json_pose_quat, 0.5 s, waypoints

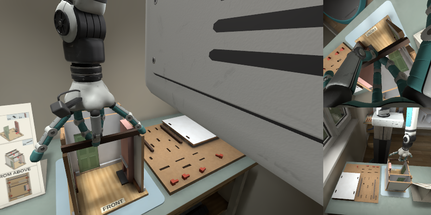R 430 237 244, 0 0 -100, 100 8 0, 6, tips 0 -10 145, 111 -36 130, 6 10 146, -6 10 146, -112 -36 129. Base. Camera 58 258 469, 82 -45 -36, -46 -89 5
{"arm": {"position": [0.430, 0.237, 0.244], "rotation": [0.002, -0.679, -0.734, 0.001], "gripper": 0.006, "thumb": [0.000, -0.010, 0.145], "index": [0.111, -0.036, 0.130], "middle": [0.006, 0.010, 0.146], "ring": [-0.006, 0.010, 0.146], "little": [-0.112, -0.036, 0.129]}, "base": [0.000, 0.000, 0.000]}

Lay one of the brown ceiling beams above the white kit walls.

{"arm": {"position": [0.430, 0.237, 0.239], "rotation": [0.001, -0.682, -0.731, 0.000], "thumb": [0.000, 0.012, 0.128], "index": [0.111, -0.036, 0.129], "middle": [-0.006, -0.009, 0.131], "ring": [0.006, -0.010, 0.130]}}
